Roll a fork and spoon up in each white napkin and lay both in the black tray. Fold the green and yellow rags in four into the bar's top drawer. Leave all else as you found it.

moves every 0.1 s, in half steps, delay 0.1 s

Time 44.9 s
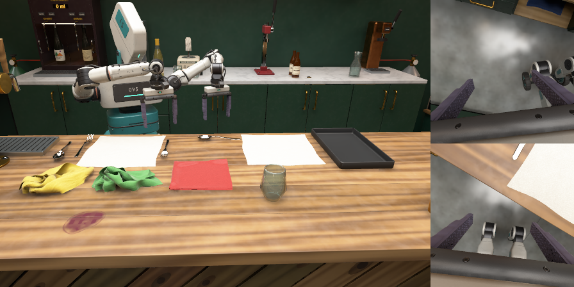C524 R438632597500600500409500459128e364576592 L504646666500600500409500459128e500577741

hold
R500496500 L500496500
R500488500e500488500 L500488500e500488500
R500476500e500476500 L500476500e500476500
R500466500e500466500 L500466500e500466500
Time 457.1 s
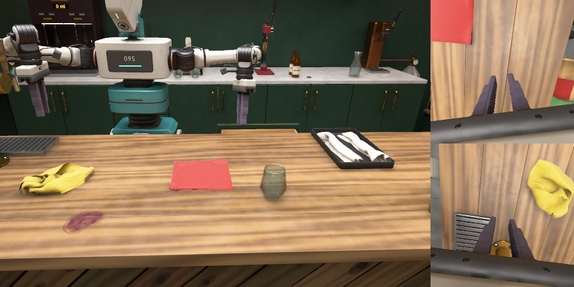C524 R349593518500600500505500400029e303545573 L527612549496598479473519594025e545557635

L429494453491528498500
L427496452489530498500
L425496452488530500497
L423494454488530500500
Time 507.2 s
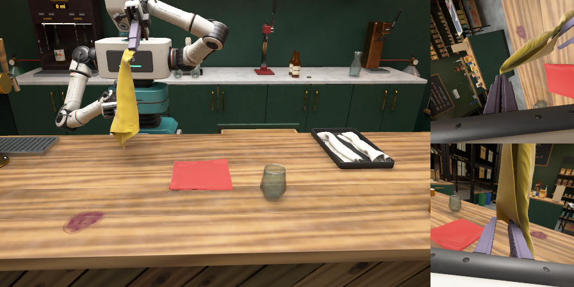C524 R430597508550508414413500450026e334625592 L436536511504553416510584554002e502530570

R500500500
hold
hold
hold
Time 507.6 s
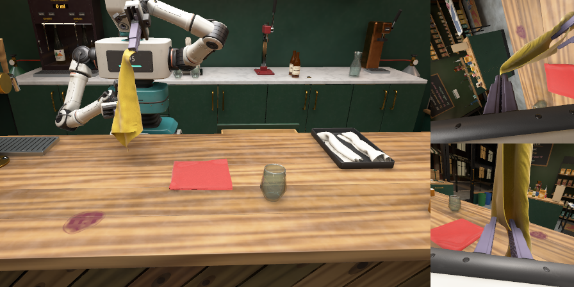C524 R430597508550508414413500450026e334625591 L436536511505553416510584554002e502530570

hold
hold
hold
hold
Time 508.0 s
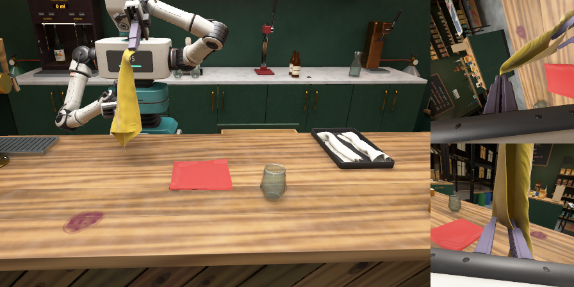C524 R430597508550508414413500450026e334625591 L436536511505553416510584554002e502530570

hold
hold
hold
hold
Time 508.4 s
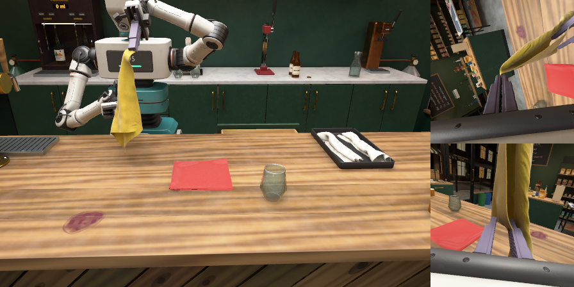C524 R430597508550508414413500450026e334625591 L436536511505553416510584554002e502530570

hold
hold
R494500499500502500503e491496498
R487500498500502500504e485496499
R485500499
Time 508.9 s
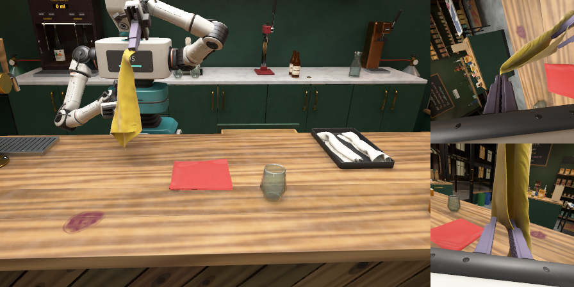C524 R429597508549508413413500451026e333624591 L436536511504553416510584554002e502530570

R486500501
R487494505
R489486508
R490480512
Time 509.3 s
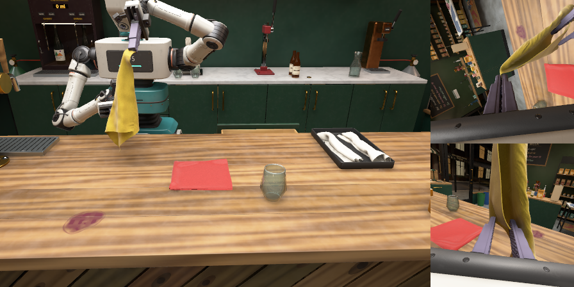C524 R426596508549508413413500451030e330624592 L436536511504553416510584554002e502530570

R491478514
R491480514
R493482514
R493484514
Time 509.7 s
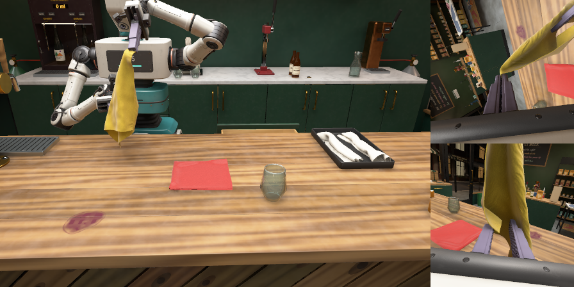C524 R424592511549508413413500451030e329623591 L436536511504553416510584554002e502530570

R495482515
R495484513
R497486513
R498492509
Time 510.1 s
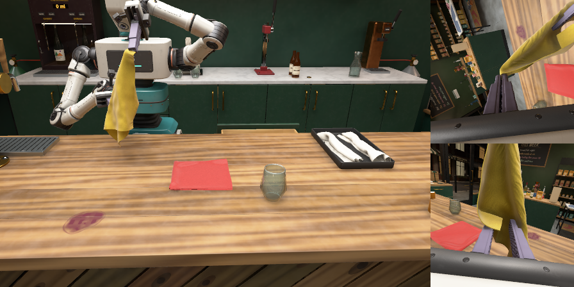C524 R422588514549508413413500451030e328623591 L436536511504553416510584554002e502530570

hold
hold
hold
hold
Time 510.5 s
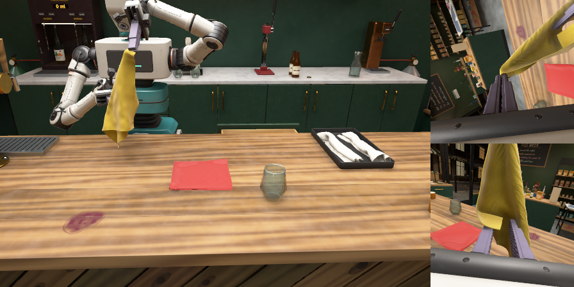C524 R422587515549508413413500451030e328623591 L436536511505553416510584554002e502530570

hold
hold
hold
hold
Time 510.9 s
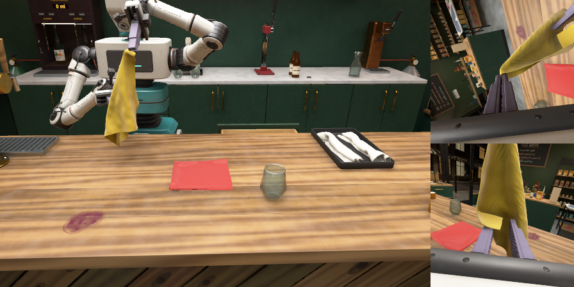C524 R422587515549508413413500451030e328623591 L436536511505553416510584554002e502530570

hold
hold
hold
hold
